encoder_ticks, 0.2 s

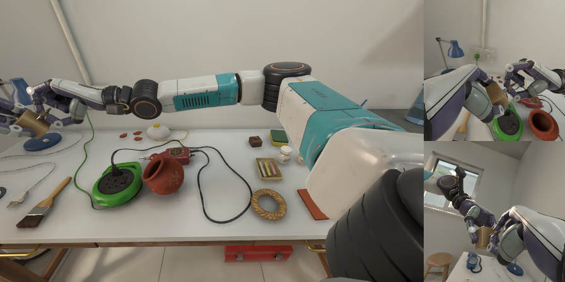R joints 101 54 -97 105 73 7 39, 623 -39 1036, 31 79 -53, 59 28 76, 0, tips 17 37 103, 19 57 104, 7 32 71, -8 28 64, -17 31 57. L joints 116 37 -104 88 -55 33 -147, 626 -18 1025, -23 -68 -70, -94 34 -2, 39, tips 15 -19 122, 22 -73 123, 5 -72 123, -12 -65 119, -28 -67 108. Torso joints 277. Camera 140 -63 1200, 57 -59 -57, -72 -70 0
3200,2658,944,3240,2884,2129,2495,0,17,37,103,19,57,104,7,32,71,-8,28,64,-17,31,57,3363,2468,870,3050,1420,2423,380,39,15,-19,122,22,-73,123,5,-72,123,-12,-65,119,-28,-67,108,277

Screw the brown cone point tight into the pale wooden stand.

2997,2650,1207,3261,2879,1981,2448,0,19,43,99,21,47,98,7,32,71,-8,28,64,-16,31,57,3360,2467,867,3051,1418,2419,382,24,20,-56,108,21,-49,117,5,-57,118,-12,-65,119,-28,-66,108,280
